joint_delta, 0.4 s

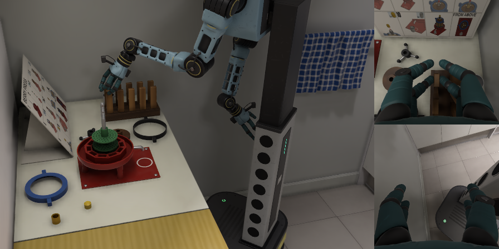R joints 15 -6 -126 21 -103 62 118, 44 -189 699, -51 -47 -72, -56 82 -13, 112, tips 19 -66 131, 19 66 131, -19 66 131, -19 -66 131. L joints 14 -8 0 81 -34 -71 140, 558 277 967, 40 41 -82, 71 -70 0, 8, tips 19 12 131, 19 -13 131, -19 -11 130, -19 12 130. Torso joints 921. Base. Camera -548 1636 1857, 40 -76 -52, -88 -48 3

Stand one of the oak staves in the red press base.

Rr500500500 L509490504603507408434501t500500500i500500500m500516492r500483492 B500500500
